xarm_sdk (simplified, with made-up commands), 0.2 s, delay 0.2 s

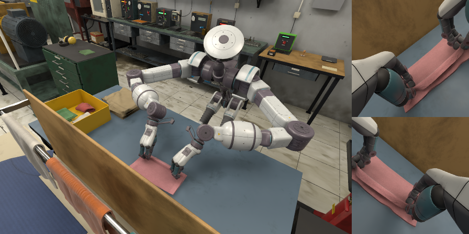R 839 -31 32, 12 3 -99, 97 23 12, 0, tips 23 53 151, 29 73 155, 6 68 152. L 825 162 30, 14 -2 -99, -98 13 -15, 0, tips 23 -51 151, 30 -72 154, 6 -70 154. Base. Camera 1312 462 825, -65 -45 -61, -60 80 5
right.set_servo_cartesian([839.5, -31.5, 32.4, 173.1, 0.0, 103.6])
right.set_gripper_position(0)
right.move_thumb(23.0, 53.4, 150.9)
right.move_index(29.0, 72.9, 154.5)
right.move_middle(5.8, 67.9, 152.5)
left.set_servo_cartesian([825.2, 161.8, 30.2, -171.6, -0.3, -97.8])
left.set_gripper_position(0)
left.move_thumb(23.3, -50.8, 150.8)
left.move_index(29.7, -71.8, 154.1)
left.move_middle(5.9, -70.4, 153.6)
base.move(0.0, 0.0, 0.0)

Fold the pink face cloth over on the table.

right.set_servo_cartesian([836.5, -32.2, 30.1, 173.1, 0.0, 103.6])
right.move_thumb(22.5, 53.4, 149.9)
right.move_index(29.6, 66.4, 152.1)
right.move_middle(5.8, 69.9, 153.0)
left.set_servo_cartesian([820.9, 162.1, 28.0, -171.6, -0.3, -97.8])
left.move_thumb(22.4, -52.3, 150.4)
left.move_index(29.9, -67.3, 152.2)
left.move_middle(5.8, -70.8, 153.1)
base.move(0.0, -0.1, 0.0)
